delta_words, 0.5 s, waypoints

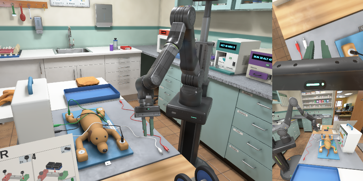R 66 486 749, 8 86 -50, -99 0 -16, 18. Base. Camera 583, 1 35 94, 100 -2 0

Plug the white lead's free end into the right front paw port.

R right 56 down 40 ccw 11 B500500500
